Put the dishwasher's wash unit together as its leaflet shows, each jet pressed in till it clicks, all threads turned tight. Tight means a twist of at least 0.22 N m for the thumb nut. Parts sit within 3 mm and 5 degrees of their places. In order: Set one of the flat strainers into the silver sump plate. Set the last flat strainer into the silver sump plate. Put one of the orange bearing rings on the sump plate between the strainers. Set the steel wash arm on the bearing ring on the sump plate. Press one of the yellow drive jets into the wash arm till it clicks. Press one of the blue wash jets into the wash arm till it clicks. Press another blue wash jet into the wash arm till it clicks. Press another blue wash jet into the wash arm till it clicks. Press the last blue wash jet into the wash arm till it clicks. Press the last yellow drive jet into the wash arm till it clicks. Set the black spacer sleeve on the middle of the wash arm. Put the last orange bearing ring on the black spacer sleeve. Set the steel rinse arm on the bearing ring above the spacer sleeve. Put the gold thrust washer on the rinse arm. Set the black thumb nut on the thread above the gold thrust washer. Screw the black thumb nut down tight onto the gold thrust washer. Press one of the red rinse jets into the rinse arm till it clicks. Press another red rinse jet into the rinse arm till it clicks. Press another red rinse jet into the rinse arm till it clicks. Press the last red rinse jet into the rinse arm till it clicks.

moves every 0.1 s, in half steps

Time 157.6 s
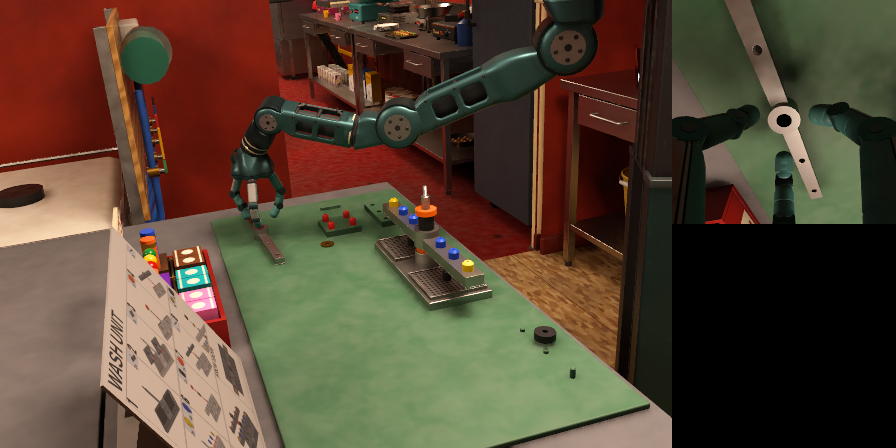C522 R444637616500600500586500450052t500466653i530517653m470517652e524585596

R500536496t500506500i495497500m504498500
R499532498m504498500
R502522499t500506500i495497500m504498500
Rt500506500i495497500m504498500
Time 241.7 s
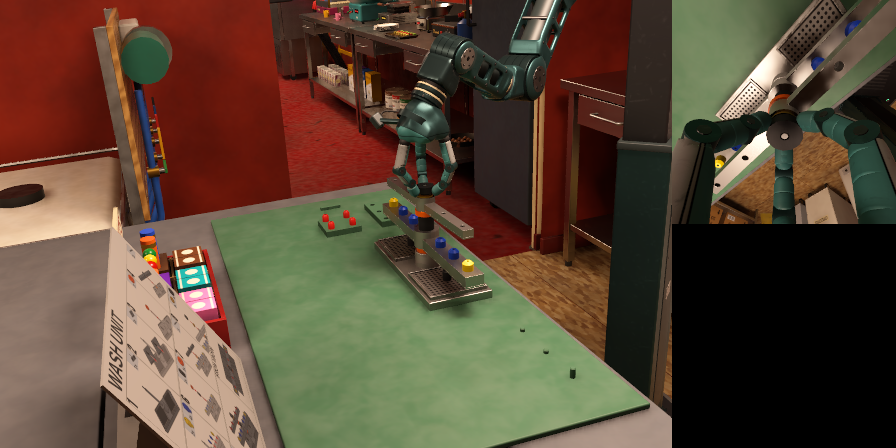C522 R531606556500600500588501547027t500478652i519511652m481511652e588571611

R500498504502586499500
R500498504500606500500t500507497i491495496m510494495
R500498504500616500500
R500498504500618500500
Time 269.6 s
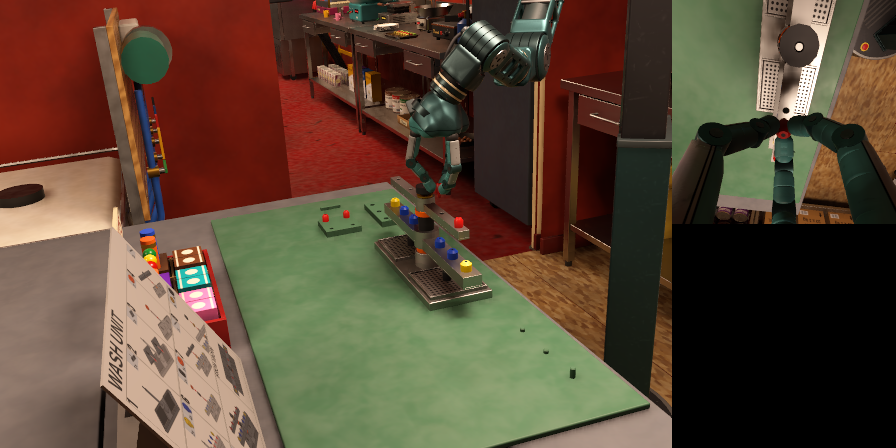C522 R536601538497600500599503489009t500486652i511506652m489506652e585558593

R502512499
hold
Ri483488488m518489488
R500502500t500518490i479486485m521487485
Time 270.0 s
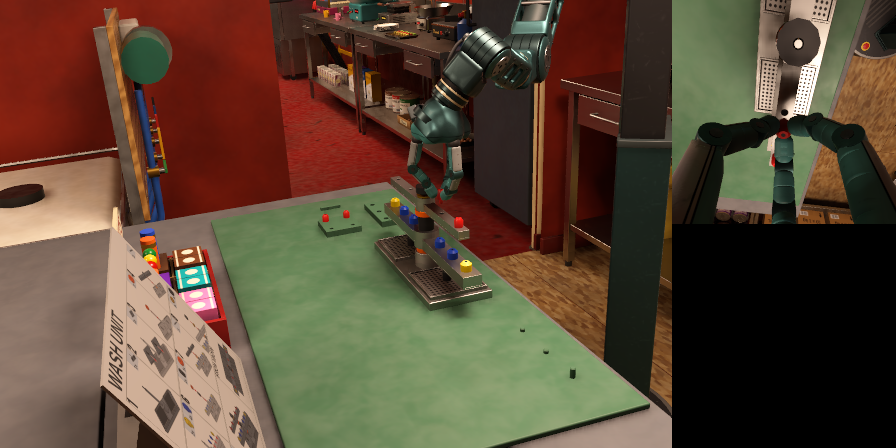C522 R536602538497600500599502489009t500486652i511506652m489506652e586558593

R500514500499500498500t500524485i472482477m529483476
R500528500497500497500t500525484i471482476m530482475
R499530503i471482476
R499526503i471482476
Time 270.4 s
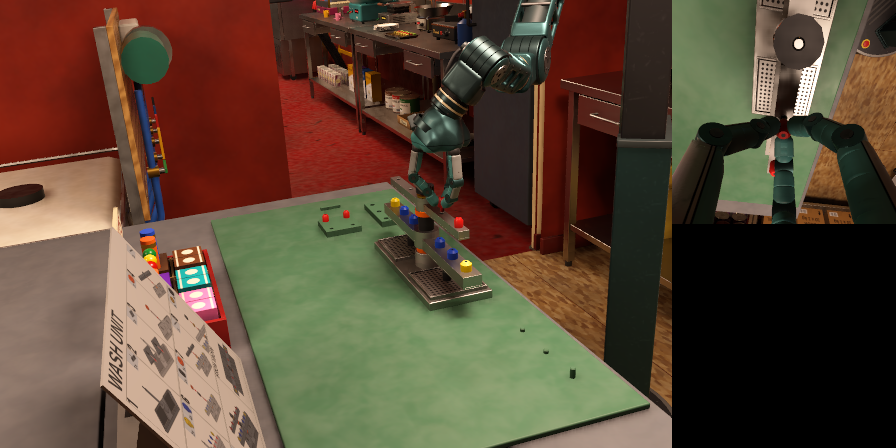C522 R536607538499600499599501489008t500487651i511506651m490506651e585559594

R500524500
R503528501i471482476
R500530500i471482476
R501540502i471482477
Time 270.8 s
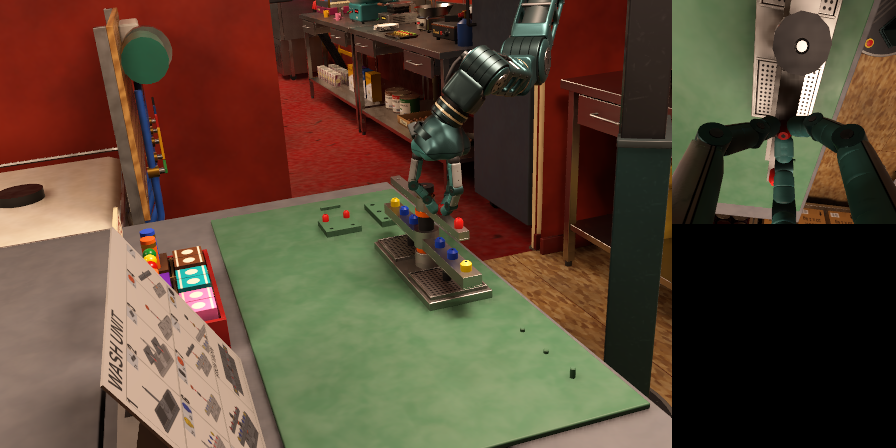C522 R536610538498600497599502489008t500487651i511506651m490506651e586560594

R501540502i470483476
R501536502
R501526502
R501514502
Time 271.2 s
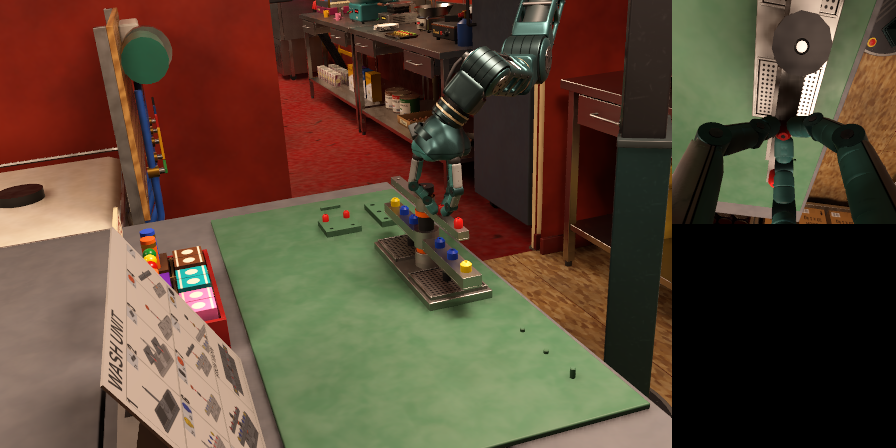C522 R536610538497600497599502489008t500487651i510506650m490506651e586560594

R501502502
R501494502
R501492502
hold
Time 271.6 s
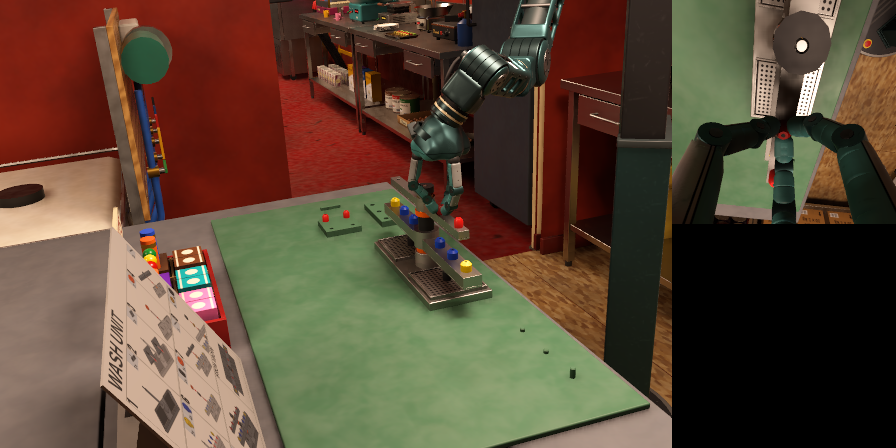C522 R536610538499600499599501489008t500487651i511506651m490506651e586560595

hold
Rt500513493i483490489m517490489
Rt500500499i499500500m501500500
Rt500499500i501500500m499500500
Rt500499500i501501500m499501500
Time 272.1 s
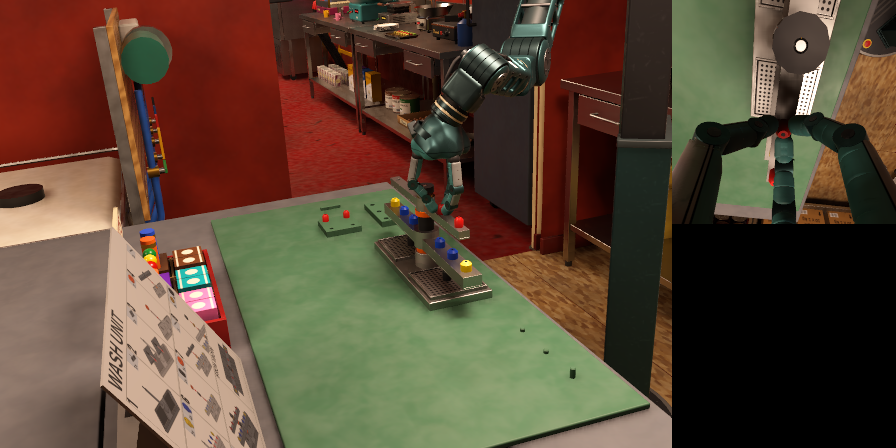C522 R536609538499600498599501489012t500485651i512507652m488507652e586560595

Rt500499499
Ri500500499m500500499
Ri500500499
hold
Rt500501500
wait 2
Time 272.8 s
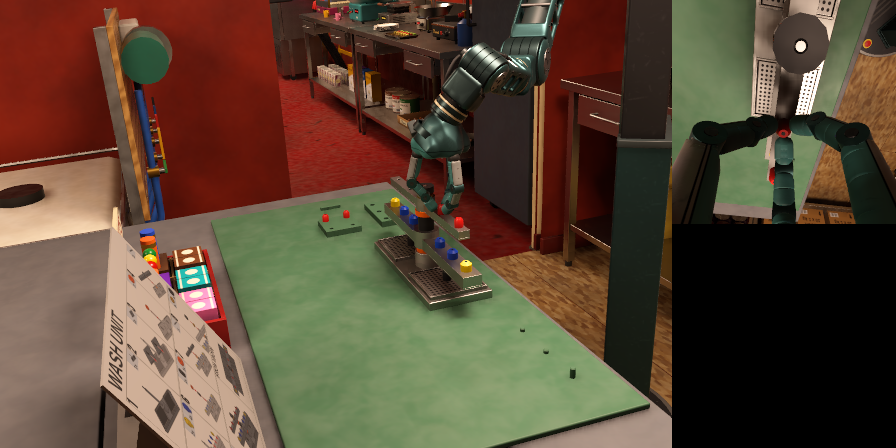C522 R536609538499600498599501489014t500484651i513508651m487507652e586560595

R501478502t500495501i505503500m494503500
R496456506t500494502i506504501m493504501
R481442527t500494501
R465446556
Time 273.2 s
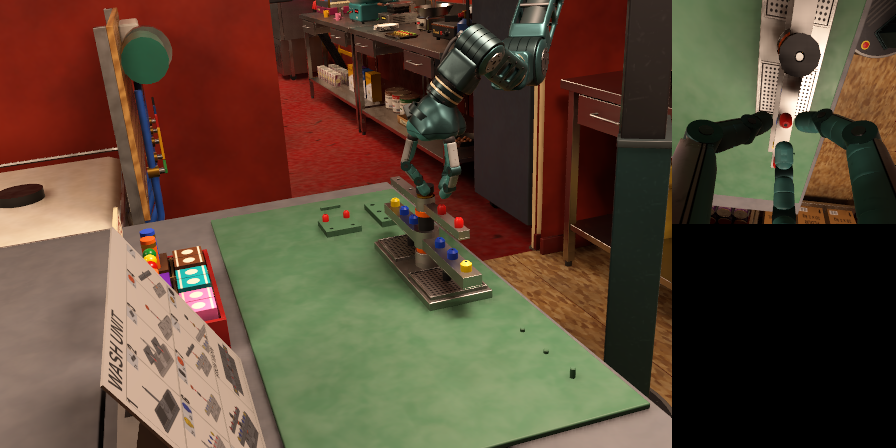C522 R533600541498600498599501489027t500478652i518511652m481511652e585560595

R449470580502502499500t500498500
R440498595i501501500
R437518598
R438528596
